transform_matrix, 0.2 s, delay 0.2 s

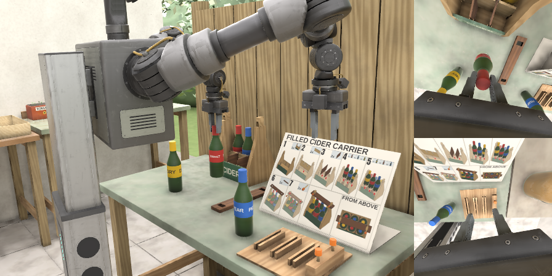R 500 -350 340, 0 -1 -100, 41 -91 1, 42. L 476 227 258, -1 0 -100, 22 -97 0, 28. Camera -253 -1112 592, 44 86 -23, 88 -47 -5
right matrix: 0.913 0.409 0.003 0.500 0.409 -0.913 -0.009 -0.350 -0.001 0.010 -1.000 0.340; gripper: 0.042
left matrix: 0.975 0.222 -0.011 0.476 0.222 -0.975 -0.003 0.227 -0.011 0.001 -1.000 0.258; gripper: 0.028

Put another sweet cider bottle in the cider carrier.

right matrix: 0.913 0.407 0.003 0.499 0.407 -0.913 -0.009 -0.350 0.000 0.009 -1.000 0.340
left matrix: 0.984 0.180 0.000 0.549 0.180 -0.984 0.003 0.269 0.000 -0.003 -1.000 0.313; gripper: 0.000
